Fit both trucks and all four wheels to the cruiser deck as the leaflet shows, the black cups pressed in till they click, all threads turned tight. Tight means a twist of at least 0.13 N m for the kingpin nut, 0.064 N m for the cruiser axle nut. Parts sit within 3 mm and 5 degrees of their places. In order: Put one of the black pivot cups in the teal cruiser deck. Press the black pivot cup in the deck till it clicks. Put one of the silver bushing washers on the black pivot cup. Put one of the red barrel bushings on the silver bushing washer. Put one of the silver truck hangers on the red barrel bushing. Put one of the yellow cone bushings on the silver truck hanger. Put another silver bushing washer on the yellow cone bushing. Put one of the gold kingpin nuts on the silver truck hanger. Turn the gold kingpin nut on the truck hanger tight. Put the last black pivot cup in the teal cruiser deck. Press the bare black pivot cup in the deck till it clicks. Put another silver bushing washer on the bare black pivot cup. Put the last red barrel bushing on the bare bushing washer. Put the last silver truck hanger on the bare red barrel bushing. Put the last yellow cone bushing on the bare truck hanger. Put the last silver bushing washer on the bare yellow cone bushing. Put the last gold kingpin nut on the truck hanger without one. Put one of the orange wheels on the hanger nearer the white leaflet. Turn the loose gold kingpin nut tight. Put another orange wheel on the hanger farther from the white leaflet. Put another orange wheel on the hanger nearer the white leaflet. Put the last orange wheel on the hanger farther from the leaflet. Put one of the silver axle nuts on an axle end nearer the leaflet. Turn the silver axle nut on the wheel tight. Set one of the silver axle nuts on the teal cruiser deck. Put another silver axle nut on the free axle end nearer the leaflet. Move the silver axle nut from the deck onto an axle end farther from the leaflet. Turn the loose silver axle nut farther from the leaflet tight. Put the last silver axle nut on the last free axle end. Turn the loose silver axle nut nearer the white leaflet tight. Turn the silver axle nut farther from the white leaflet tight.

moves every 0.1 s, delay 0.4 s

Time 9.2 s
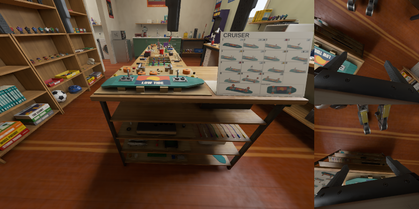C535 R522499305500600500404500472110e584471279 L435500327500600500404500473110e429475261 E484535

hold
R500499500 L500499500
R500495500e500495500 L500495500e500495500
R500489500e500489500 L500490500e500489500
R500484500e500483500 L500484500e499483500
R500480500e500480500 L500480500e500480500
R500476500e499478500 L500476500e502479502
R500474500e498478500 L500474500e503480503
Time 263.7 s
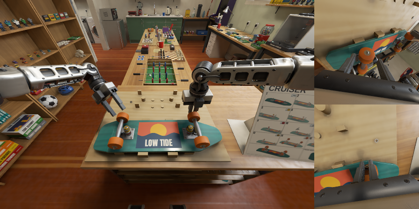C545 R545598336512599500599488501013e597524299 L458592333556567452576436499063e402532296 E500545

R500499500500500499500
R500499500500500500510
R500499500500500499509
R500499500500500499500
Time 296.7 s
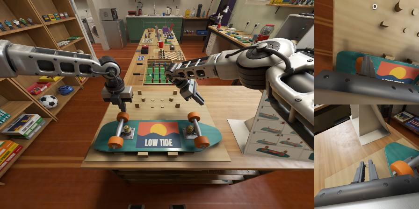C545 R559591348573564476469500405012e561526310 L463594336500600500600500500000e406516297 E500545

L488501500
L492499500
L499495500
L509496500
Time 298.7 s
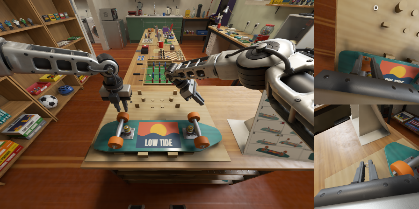C545 R559592348573564476469500405012e561526310 L462592336500600500600500500024e405515296 E500545

hold
L503504500500501500476
L505508500
L504507500
L501504500
L500505500
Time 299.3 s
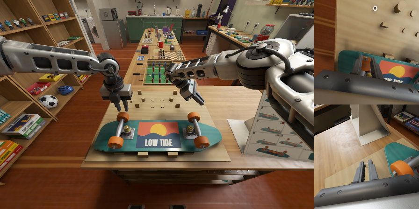C545 R559592348573564477469500405012e561526310 L462592336500600500600500500024e406515296 E500545

L499506500
L496504500
L491502500
L487502500
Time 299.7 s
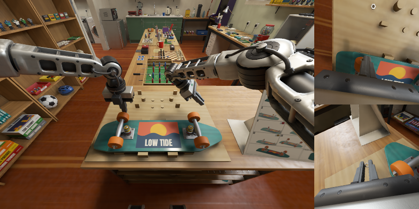C545 R559592348573564476469500405012e561526310 L464594336500600500600500500000e407516298 E500545

L487501500
L492499500
L499495500500500500524
L507491500
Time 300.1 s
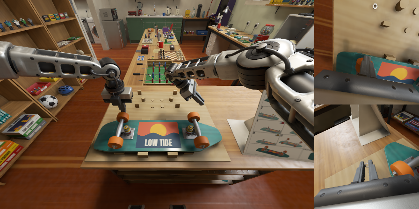C545 R559592348573564477469500405012e561526310 L462595336500600500600500500000e406517297 E500545

L510490500
L507493500
hold
hold
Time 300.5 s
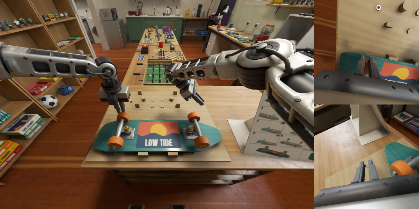C545 R559592348573564476469500405012e561526310 L460593336500600500600500500024e405516296 E500545

hold
L501506501500500511496
L502511501500500519500e537492519
L502511500500500514500
L499509500
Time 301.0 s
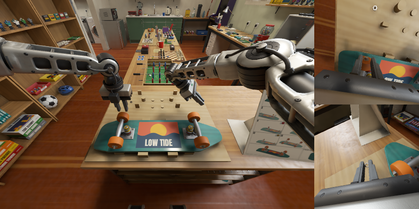C545 R559592348573564476469500405012e561526310 L462592336500600500600500500024e406515296 E500545

L497509499500499501500
L498508500
L500505500500500500500
L500502500500501500480
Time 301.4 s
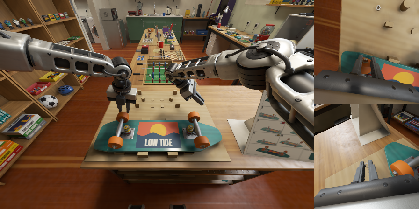C545 R559592348573565476469500405012e560526310 L462595336482598500598518500024e415513301 E500545

hold
L500500500500500500500
hold
L500500500500500498500
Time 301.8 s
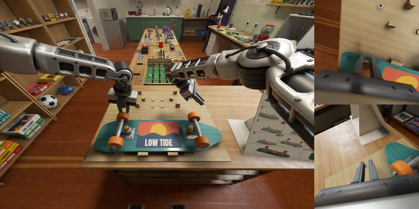C545 R559591348573564476469500405012e561526310 L462598336481598500598519500020e416514302 E500545

L501500500500500487500
L501500500500500476500
L502500500500500470500
L501500500500501472500
L501500500501501483500
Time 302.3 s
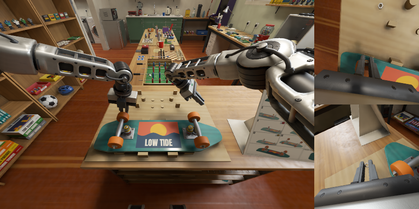C545 R559591348573564476469500405012e561526310 L462598336482598500598518500012e415515302 E500545

hold
hold
L501500500499500488500
L502500499499500475500
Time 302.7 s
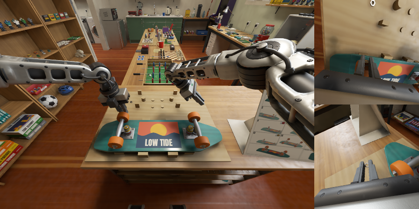C545 R559591348573564476469500405012e561526310 L463598336522597500597478500012e398522292 E500545

L502500499500500470500
L501500499500500472500
L500500500500500483500
L500500500
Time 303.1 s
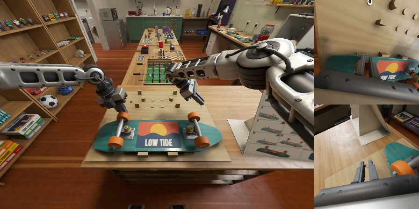C545 R559592348573564476469500405012e560526310 L463598336533594500594467500012e394525289 E500545

hold
hold
L500500500500500493500
L501500500500500486500
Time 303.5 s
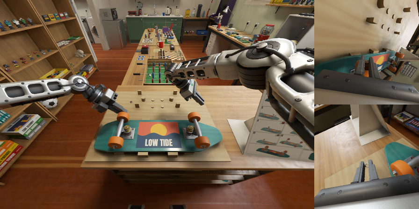C545 R559591348573564476469500405012e561526310 L463598336566575500575434500012e387535280 E500545

L501500500500500484500
L500500500500500486500
L500500500500500491500
hold
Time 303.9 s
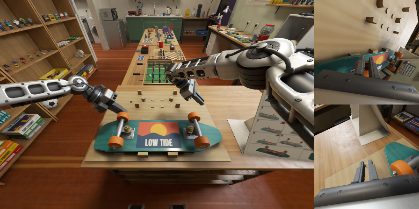C545 R559591348573564476469500405012e561526310 L463598336569572500572431500012e386536279 E500545

hold
L500500500500500501510
hold
hold
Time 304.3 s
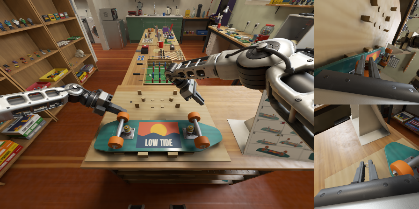C545 R559591348573564476469500405012e561526310 L463597336583556500556417500012e385543277 E500545

hold
L499499500
L493495500
L488491500500500502500
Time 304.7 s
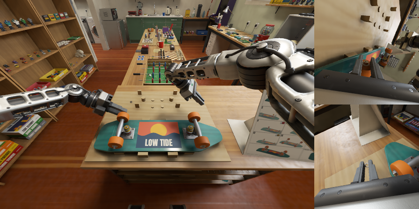C545 R559591348573564476469500405012e561526310 L463597336582557500557418500022e385542277 E500545

L493493499500500513503
L501497499500501525500e505471513
L504497500500501531500
L503497501500500532500
L502496500500499532500
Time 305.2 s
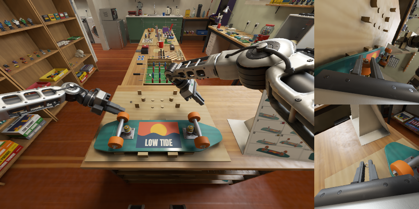C545 R559591348573564476469500405012e561526310 L461595336581558500558419500022e384541275 E500545

L502495500500499532500
L502494501500500532500
L501494501500500530500
L500496501500499519500
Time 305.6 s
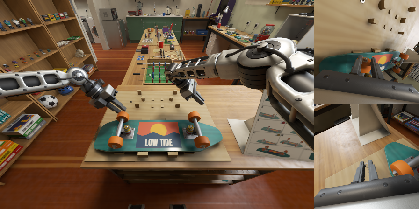C545 R559591348573564476469500405012e561525310 L461594336551586500586449500025e388528283 E500545

L500499500500499507500
L499500499500500501500
hold
L501501500500500500495
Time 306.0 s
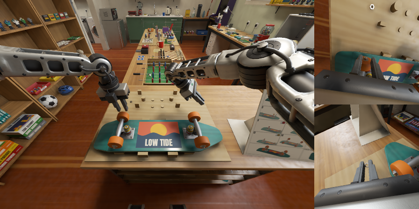C545 R559591348573564476469500405012e561525310 L462591336503600500600497500025e405515296 E500545

L502506500500500502500
L501511500500501504500
L501512500
L500510500
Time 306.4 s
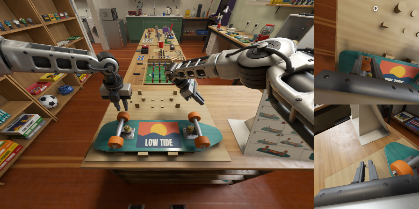C545 R559591348573564476469500405012e561525310 L462591336500600500600500500025e406515296 E500545

L499509500
L499508500
L500505500
L501502500500500500480
